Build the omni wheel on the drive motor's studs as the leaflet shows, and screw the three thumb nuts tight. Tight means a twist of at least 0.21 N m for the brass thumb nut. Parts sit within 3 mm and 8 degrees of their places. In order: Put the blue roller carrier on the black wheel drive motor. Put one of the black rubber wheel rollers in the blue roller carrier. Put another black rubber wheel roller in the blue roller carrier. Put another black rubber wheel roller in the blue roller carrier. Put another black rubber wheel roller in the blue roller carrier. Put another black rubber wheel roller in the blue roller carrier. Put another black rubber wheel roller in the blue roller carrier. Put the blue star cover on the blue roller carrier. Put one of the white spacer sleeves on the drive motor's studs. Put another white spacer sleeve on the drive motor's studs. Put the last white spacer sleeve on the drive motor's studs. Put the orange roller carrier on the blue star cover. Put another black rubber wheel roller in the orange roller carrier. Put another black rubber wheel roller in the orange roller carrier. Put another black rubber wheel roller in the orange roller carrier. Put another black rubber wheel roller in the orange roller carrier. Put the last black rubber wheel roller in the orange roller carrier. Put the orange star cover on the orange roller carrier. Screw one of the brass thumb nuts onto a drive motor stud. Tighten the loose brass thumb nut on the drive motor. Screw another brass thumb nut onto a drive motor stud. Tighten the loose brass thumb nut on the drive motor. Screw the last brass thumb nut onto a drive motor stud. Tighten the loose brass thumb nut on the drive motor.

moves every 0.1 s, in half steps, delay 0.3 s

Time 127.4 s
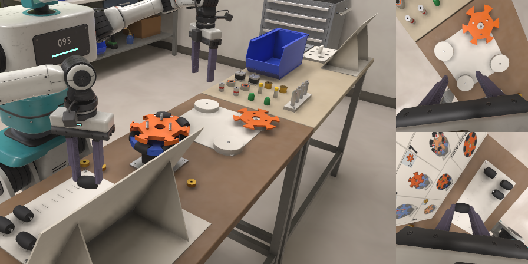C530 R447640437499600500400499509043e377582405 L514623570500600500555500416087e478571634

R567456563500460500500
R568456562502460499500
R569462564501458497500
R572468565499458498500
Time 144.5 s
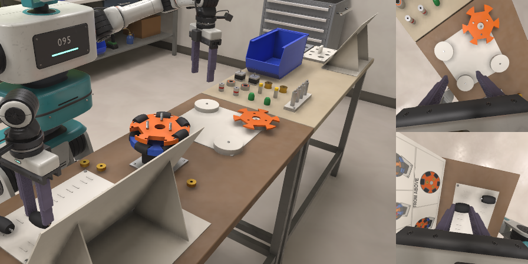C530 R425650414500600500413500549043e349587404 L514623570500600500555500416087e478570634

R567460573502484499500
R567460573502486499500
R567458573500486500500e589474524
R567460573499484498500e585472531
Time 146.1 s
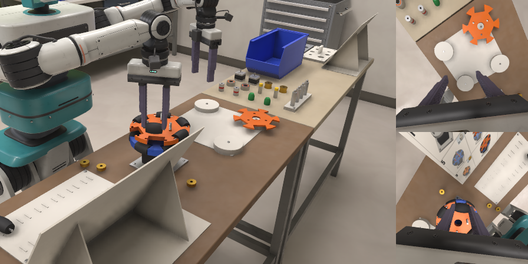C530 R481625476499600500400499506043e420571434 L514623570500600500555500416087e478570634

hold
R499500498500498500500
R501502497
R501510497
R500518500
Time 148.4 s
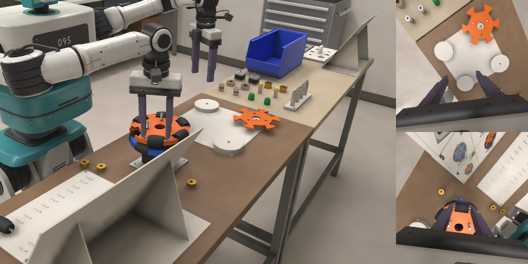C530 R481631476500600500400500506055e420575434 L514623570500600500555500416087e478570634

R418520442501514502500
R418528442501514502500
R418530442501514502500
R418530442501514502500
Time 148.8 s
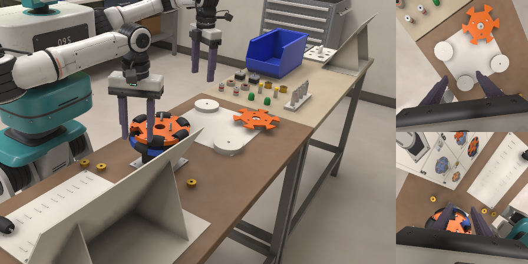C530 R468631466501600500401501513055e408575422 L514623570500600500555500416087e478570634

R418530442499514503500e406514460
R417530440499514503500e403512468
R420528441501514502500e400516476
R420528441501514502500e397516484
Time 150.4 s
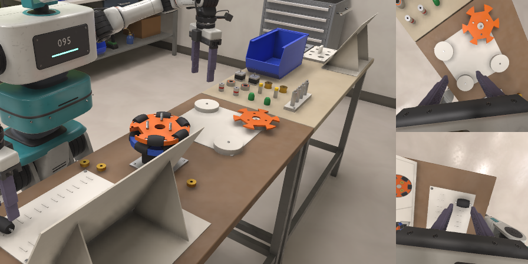C530 R400655417501600501414500551055e325587412 L514623570500600500555500416087e478571634

R500504500502500504500
R502510499503500507500
R502518499503500507500
R500524500
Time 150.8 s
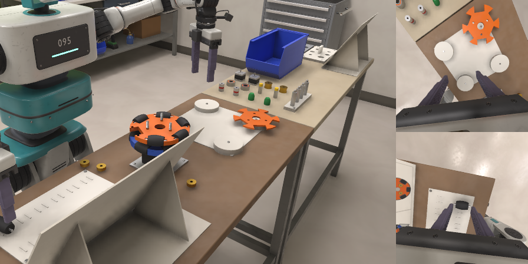C530 R399655417500600500414500551055e324587412 L514623570500600500555500416087e478571634

R500522500501500502500
R500518500
R500510500
hold
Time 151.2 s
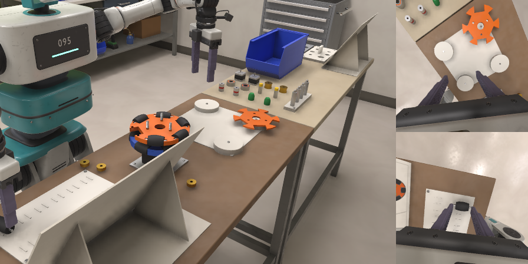C530 R400659417496600502414495551055e327588410 L514623570500600500555500416087e478571634

hold
R500500500500500500479
hold
hold
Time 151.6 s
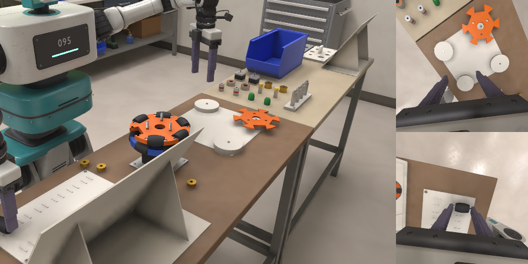C530 R399661417495600502414495551055e328588410 L514623570500600500555500416087e478571634

hold
hold
hold
hold
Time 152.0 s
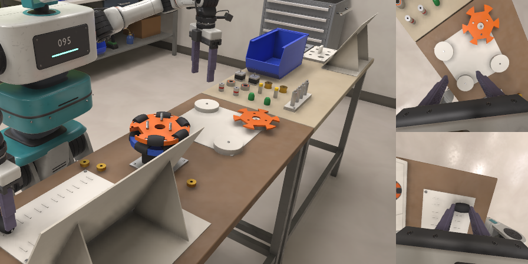C530 R399661417495600502414495551043e328588410 L514623570500600500555500416087e478571634

hold
R503482503
R510466509500502500500
R531458530499506498500
R549458553499512498500
R560460563498516501500e578488475 Le500498500
R566462567500516500500
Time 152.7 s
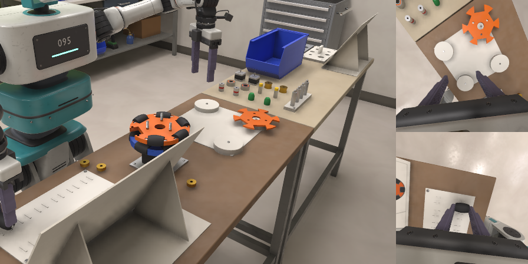C530 R400658417496600502414495552043e329588410 L514623570500600500555500416087e478571634

R568462571499516498500
R566462572499516498500
R565460570499516498500
R565460570501516497500
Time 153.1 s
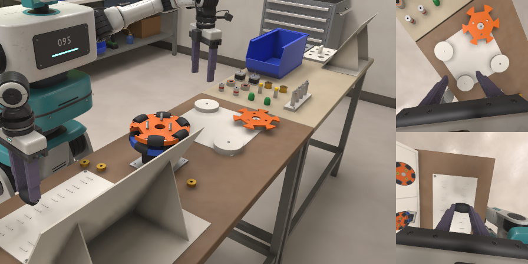C530 R413649431496600502420496560043e345586405 L514623570500600500555500416087e478570634

R567462569501516497500e598468514
R567462569499516498500
R567462569499516498500
R567462569501516497500
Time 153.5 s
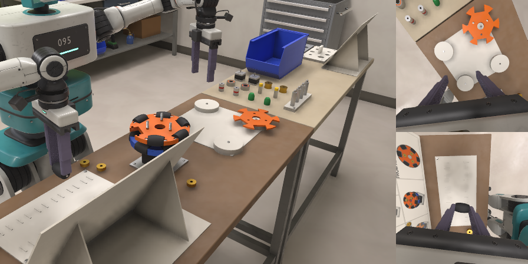C530 R428640447497600501429497570043e368582404 L514623570500600500555500416087e478570634

R567460569501518497500
R565460570499516498500
R564464566499514498500
R560468563501514497500
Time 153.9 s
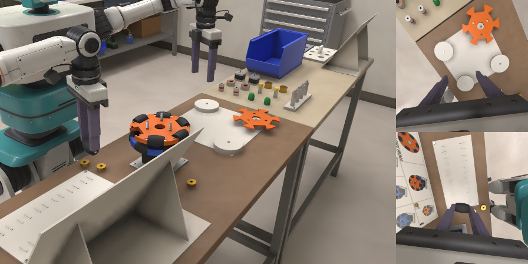C530 R443631462498600501438498578043e390575410 L514623570500600500555500416087e478570634

R557480560500516496500
R553494556498514496500
R539512540499508498500
R522524521501504497500
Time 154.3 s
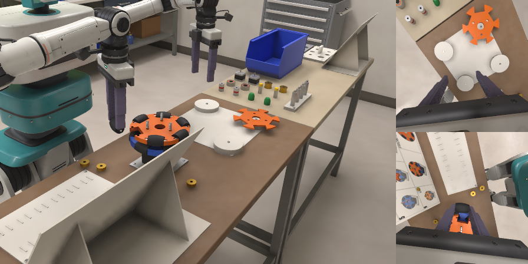C530 R457623477498600500448499585043e408569423 L514623570500600500555500416087e478570634

R508532508
R501530502
R500518500500500500500
hold
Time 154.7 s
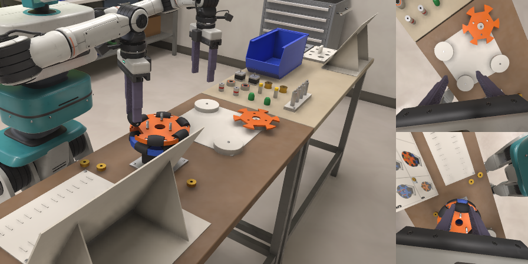C530 R466625486500600500455500589043e416568431 L514623570500600500555500416087e478570634

hold
hold
R500506500
R499512498
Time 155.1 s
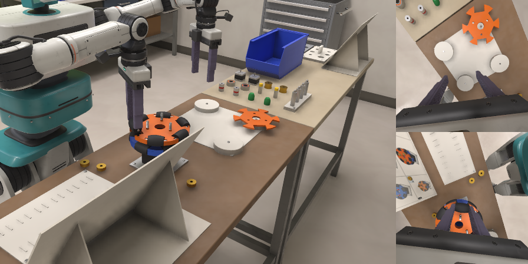C530 R466629486500600500455500589043e416570430 L514623570500600500555500416087e478570634

R499516498e500500500
R500518500
R500516500
R500514500
R500508500
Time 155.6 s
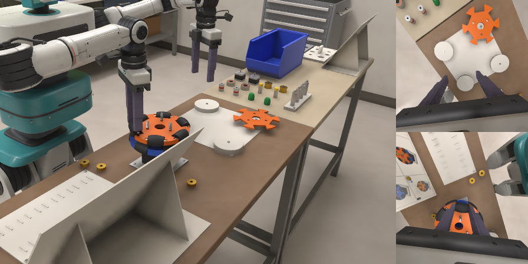C530 R466631486500600500455500589043e416571430 L514623570500600500555500416087e478570634

hold
hold
R500502500500500500512
hold
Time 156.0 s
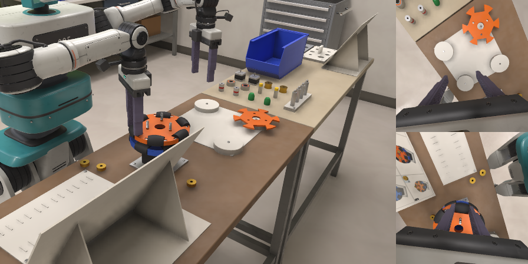C530 R466634486500600500455500589043e416572430 L514623570500600500555500416087e478570634

hold
hold
R500500500
hold
R500490500
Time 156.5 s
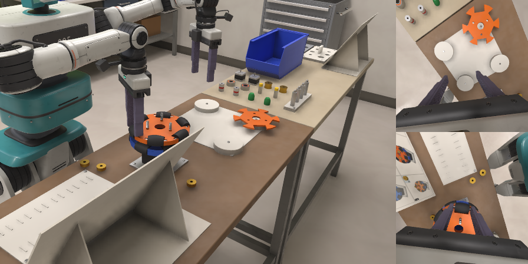C530 R466634486500600500455500589055e416572430 L514623570500600500555500416087e478570634

R499474498
R493458490
R480446474
R462454453500502500496 L507506501
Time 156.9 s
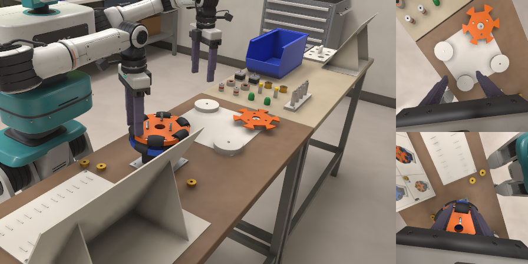C530 R466633486500600500455500589055e416572430 L514623570500600500555500416087e478570634

R451476436 L524516505
R442494427499500503493 L546530511
R441500425 L567546514
R440500423501500502496 L582556519
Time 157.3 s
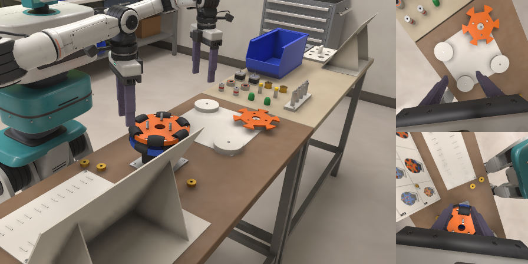C530 R460623479501600500456500590055e411568426 L515624570500600500555500416087e478571634

R440500423 L585560520
R439500424 L585560520
R439500426498502501500 L587558519499500498500
R441500425498502501494e413508477 L587558519
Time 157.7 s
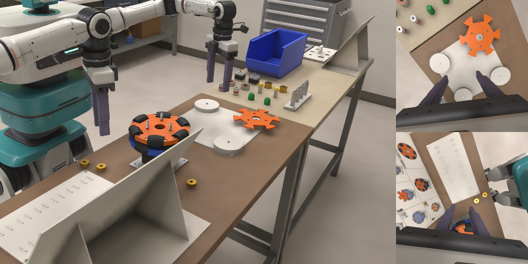C530 R447623462501600501455500590044e394570413 L531634574499600500555501416087e481572631

R441500425 L585558520
R451498436 L574550516
R465500454 L555538511
R480500474 L534522507
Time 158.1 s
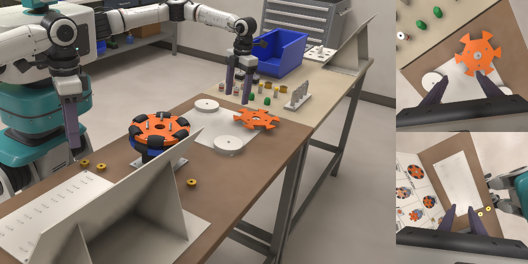C530 R433623445501600500456500590038e374573406 L549647578499600500555501416087e487576622

R492500491 L514508503
hold
R500500500
hold
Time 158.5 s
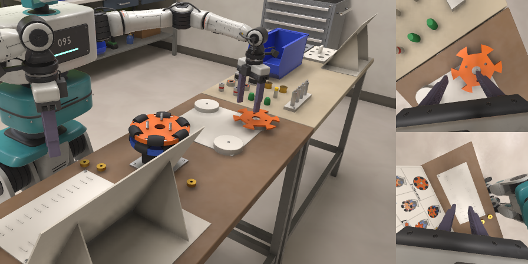C530 R426623436500600500456500590038e362576404 L560655581499600500555500416087e492580612

L502506499
L504520500
L504530500
L502532499
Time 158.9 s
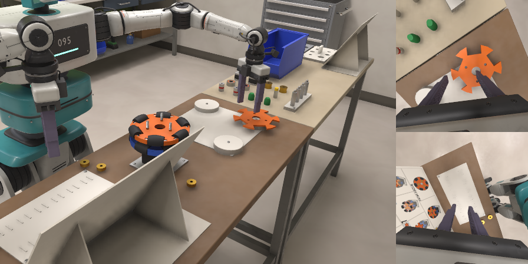C530 R426623436500600500456500590038e361576404 L560655580500600500555500416087e492580612

L500522500
L500510500
hold
hold
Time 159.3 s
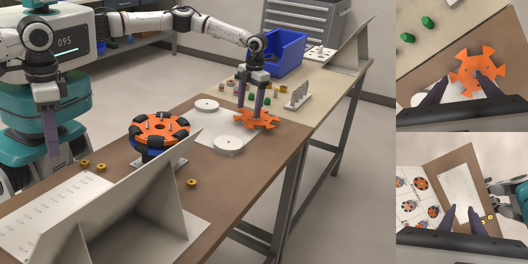C530 R426623436500600500456500590038e362576404 L561661580500600500555500416087e493582611

L500500500500500500480
hold
hold
hold
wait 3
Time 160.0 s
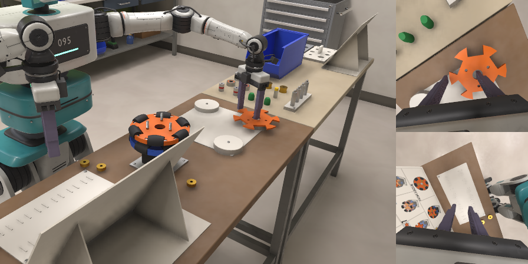C530 R426623436500600500456500590038e362576404 L561661580500600500555500416078e493583611

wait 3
L497480497
L490460491e496472506
L469446470e490464517
L446444451500502500500e484472529
L432448440e485476526
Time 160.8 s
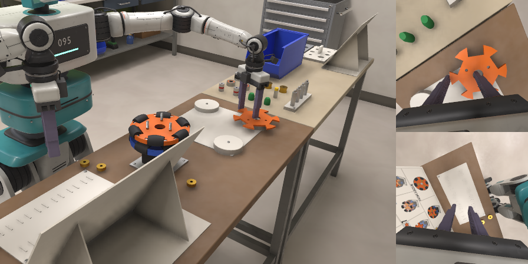C530 R426623436500600500456500590038e362576404 L560660580500600500555500416075e492582611

L428452435498504501500e488478518
L427454433e490476511
L427454432498502501500
L425452432499502503500
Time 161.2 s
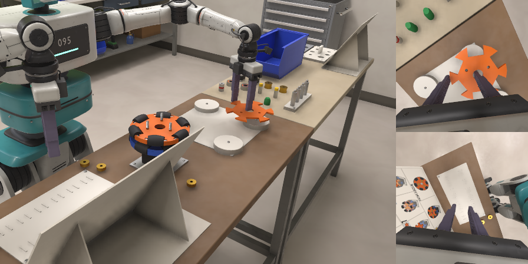C530 R426623436500600500456500590038e362576404 L550649571501600501554500416075e490575616

L426452434499504503500
L427454433498504501500
L427456433e500468476
L425456432498502501500
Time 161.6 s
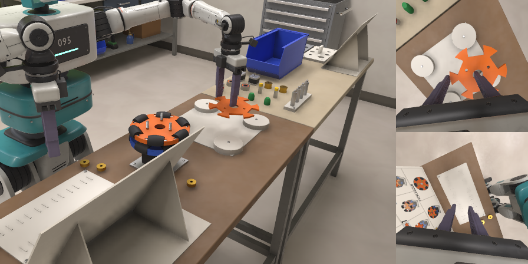C530 R426623436500600500456500590038e362576404 L533638556501600501552500415075e489570616

L425458432498504501500
L425466432
L423472429498504501500
L423480429
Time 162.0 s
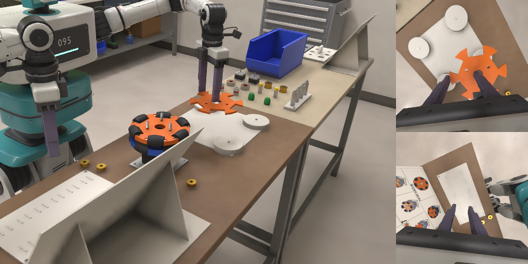C530 R426623436500600500456500590038e362576404 L517629541501600500551500414075e489564611

L421488430500504500500e500472441
L421494428e498472435
L421498430498502501500e497480434
L428500435498504501500e494484437
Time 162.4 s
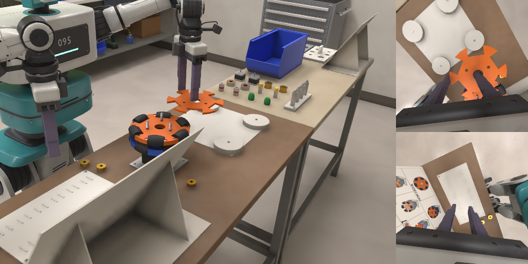C530 R426623436500600500456500590038e362576404 L500623526501600500548500412075e490558600

L438504444e493488444
L461516465e498500466
L485526485e503508488
L499518498
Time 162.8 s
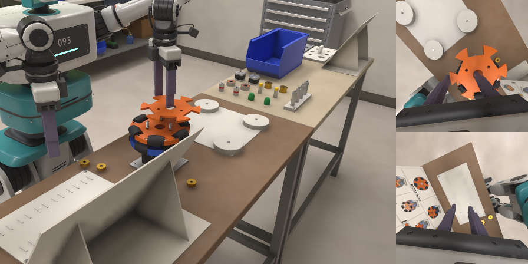C530 R426623436500600500456500590038e362576404 L482622511501600501546501411075e489553585

L500506500
hold
hold
L500500500498502501500
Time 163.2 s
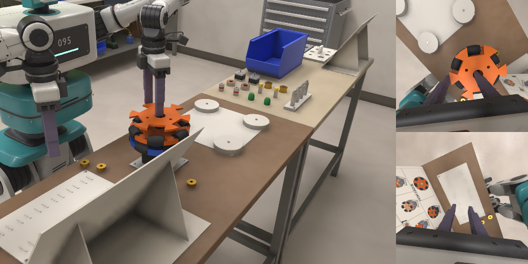C530 R426623436500600500456500590038e362576404 L477626506500600501546500411075e489554579

hold
L501504502
L501510502
L500520500
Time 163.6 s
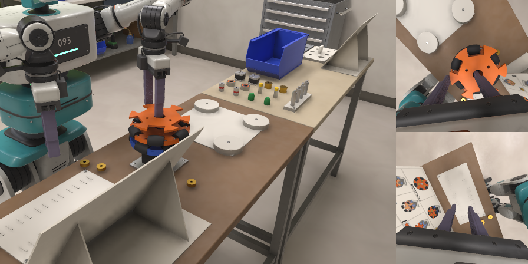C530 R426623436500600500456500590038e362576404 L477627506500600500545500411075e489554580

L500526500
L500526500
L500520500
L500510500
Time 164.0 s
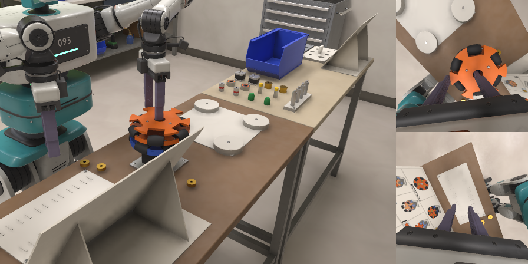C530 R426623436500600500456500590038e362576404 L477630506500600500545500411075e490555580

hold
hold
hold
L500500500500500500512
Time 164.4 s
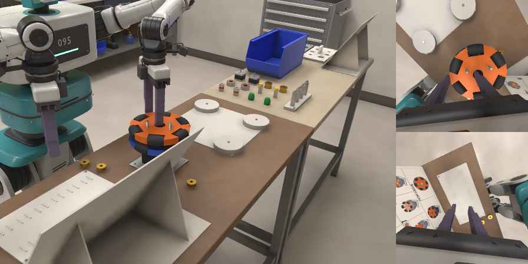C530 R426623436500600500456500590038e362576404 L477634506500600500545500411075e491557579

hold
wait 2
L501502497
hold
R511500504 L501490502
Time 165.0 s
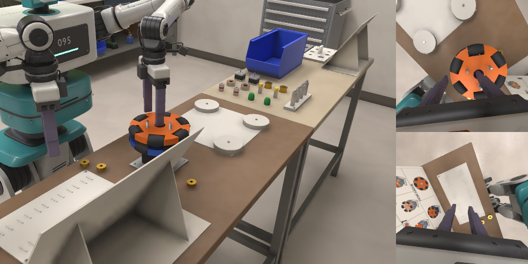C530 R426623436500600500456500590038e362576404 L477634506500600500545500411087e491557579

R527502512 L502470504
R553504521 L510458518
R579506531 L525456543
R594508540 L538466568e495492574
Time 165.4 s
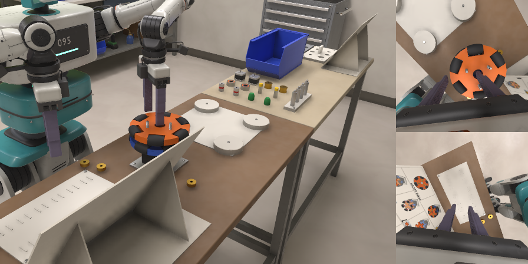C530 R428623437500600500456500590038e363576404 L477632506500600500545500411087e491557579

R598508540 L547482584e494502587
R598508540 L552494591e495518594
R598508540 L553498592e492524591
R598508540 L554500594e485526587
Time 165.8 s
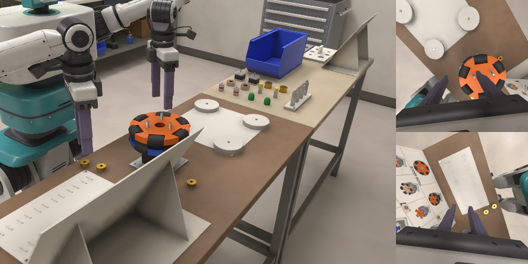C530 R446624444499600500456500590038e380574407 L484624517500600499545499411087e490555590

R597508538 L553498592e480526580
R597510538 L551498593e478530575
R600508539 L551498593e475528568
R600508539 L553498592
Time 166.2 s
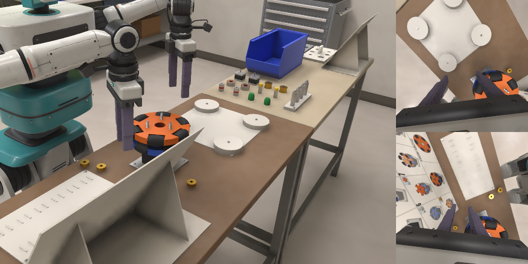C530 R468626453499600500456500590038e401573416 L496624538500600499545499411087e487560611

R598510540 L553496591
R592514536 L544498577
R581518530 L532498554
R569526524 L521498534
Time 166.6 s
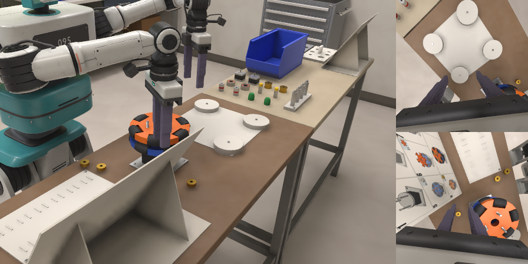C530 R489628462499600500456499590038e419573433 L507623559500600499545499411087e482567627

R546554515 L510498518
R525584507
R511600500
R504598498
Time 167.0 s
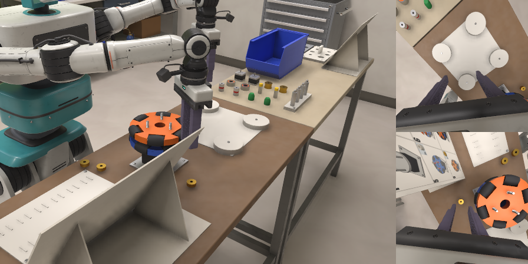C530 R506634469499600500456499590038e432575455 L514623570500600499545500411087e478571634

R502578499
R502552499
R500526500
hold
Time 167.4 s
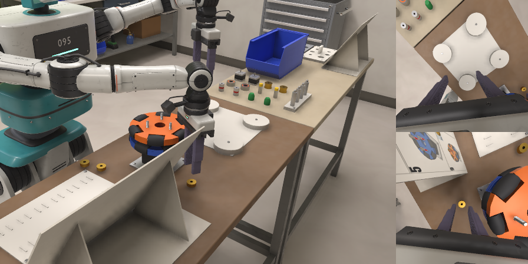C530 R507655469500600500456500590038e434586457 L514622570500600500545500411087e478571634

hold
R502512499500502500500
R502526499
R500532500
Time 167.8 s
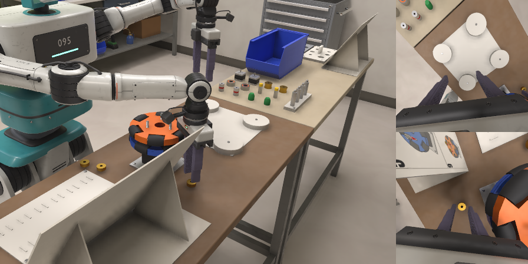C530 R508660469500600500456500590038e434589457 L514622570500600500545500411087e478571634

R500528500
R500516500
R500512500500500500479
L502502499
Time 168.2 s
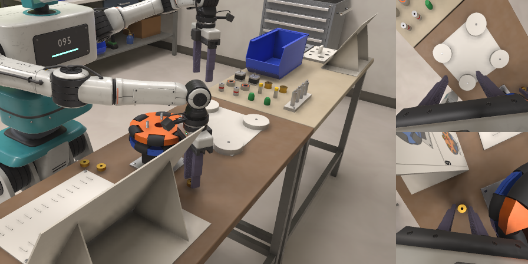C530 R508665469500600500457500590038e434592458 L514622570500600500545500411087e478571634

hold
hold
hold
R502510499
